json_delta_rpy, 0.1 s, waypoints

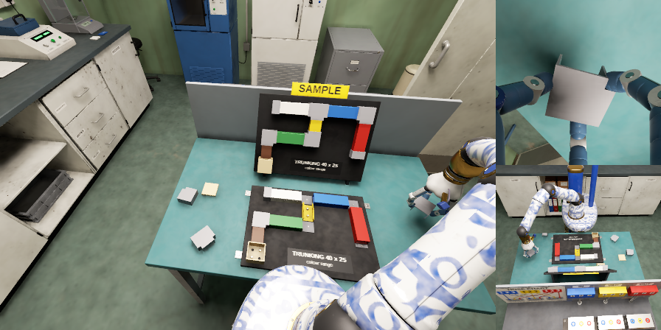R 473 -377 950, -1 -2 -100, 85 53 -2, 51, tips 0 -33 146, 29 17 146, -29 16 146. Base. Camera 17 160 1598, 65 8 -76, 12 -99 0

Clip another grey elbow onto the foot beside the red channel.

{"arm": {"position": {"x": 3.8, "y": 58.8, "z": 0.8}, "rotation": {"roll": 0.0, "pitch": 0.5, "yaw": 12.5}, "grip": 0.26, "thumb": {"thumb_x": 0.0, "thumb_y": 20.2, "thumb_z": -7.9}, "index": {"index_x": -26.0, "index_y": -15.9, "index_z": -13.2}, "middle": {"middle_x": 25.9, "middle_y": -14.4, "middle_z": -13.0}}, "base": {"forward": -0.2, "left": 0.4, "turn_left": 0.0}}
